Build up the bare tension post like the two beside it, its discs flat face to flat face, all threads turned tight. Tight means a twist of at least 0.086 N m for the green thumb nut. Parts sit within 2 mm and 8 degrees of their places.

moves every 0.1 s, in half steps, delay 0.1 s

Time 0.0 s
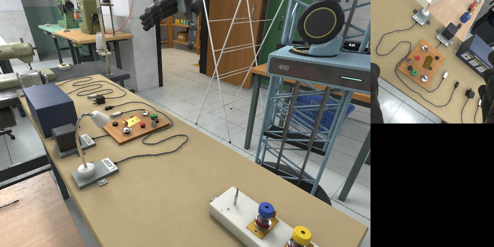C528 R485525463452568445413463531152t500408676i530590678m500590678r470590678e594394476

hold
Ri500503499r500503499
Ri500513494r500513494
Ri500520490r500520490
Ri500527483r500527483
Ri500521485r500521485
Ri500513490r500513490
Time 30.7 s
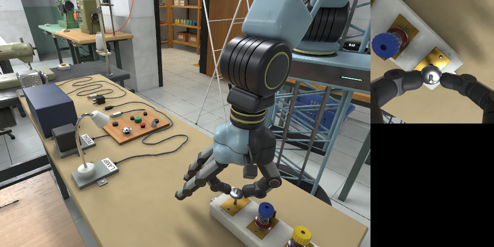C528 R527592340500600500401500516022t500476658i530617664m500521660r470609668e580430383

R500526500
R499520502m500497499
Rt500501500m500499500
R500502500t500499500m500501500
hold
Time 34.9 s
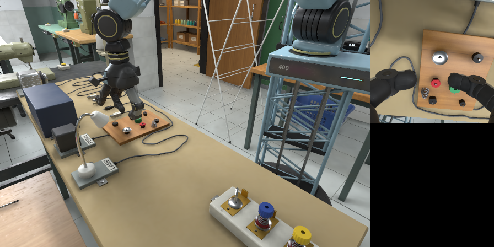C528 R451585421501600500430500571042t500466658i530624657m500532660r470624657e533438415

R499528502
hold
hold
R501498498
hold
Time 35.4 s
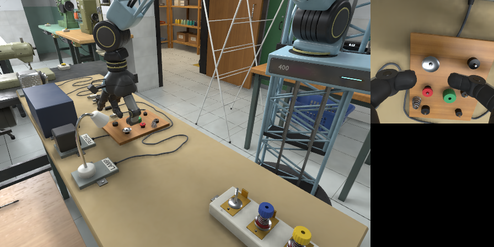C528 R447592424500600500431500572042t500466658i530624657m500532660r470624657e529442416

hold
R501514498
R501530498
R500540500
R499538502
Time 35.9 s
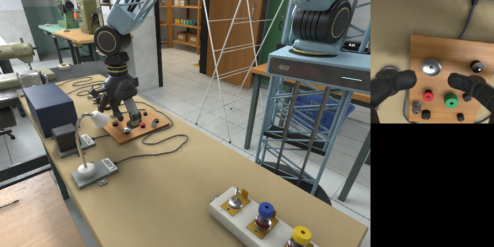C528 R447596424500600500431500572042t500466658i530624657m500532660r470624657e528443415

R502530501
R500522500500500500500
hold
R500504500
hold
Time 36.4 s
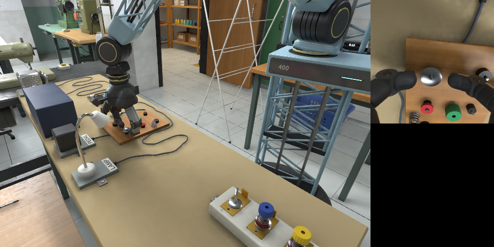C528 R447602424500600500431500572042t500466658i530624657m500532660r470624657e525447415

Rt500506500m500496500
Rt500509500m500493500
Rt500512500m500490500
Rt500510500m500489500
Rt500499499i500499501m500498499r500499501
Rt500498498i500497503m500497497r500495504
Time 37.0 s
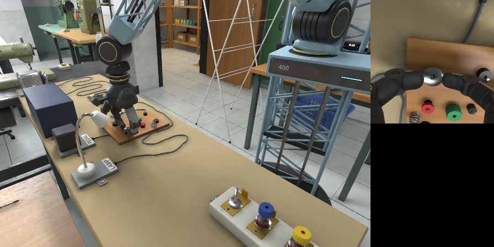C528 R447601424500600500431500572023t500476659i530624657m500523661r470624657e525447415

Ri500495504r500493506
Rt500502499i500494505m500496499r500492506
R500498500i500495504r500492506
R500496500t500504499i500492506m500496499r500492506
Rt500504499i500492506m500494498r500492505
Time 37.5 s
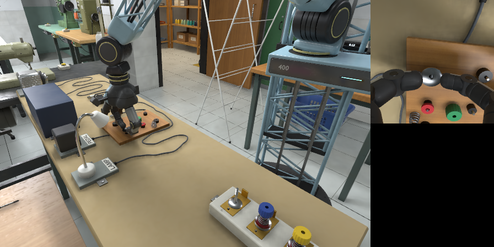C528 R447602424500600500431500572023t500475657i530617663m500521659r470614665e525447415

R502496501t500505499i500492505m500493498r500492505
R500494500i500493505m500492497r500492505
R500490500t500506498i500493504r500492505
R500484500i500493504m500492496r500493504
R500476500
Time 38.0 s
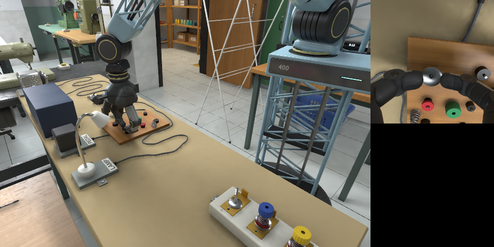C528 R447600424500600500431500572022t500476658i530605672m500521660r470602673e526446415

R500470500i500495503r500497501
R500468500i500495502r500497501
R500476500r500497501
hold
R500498500i500497501r500498501
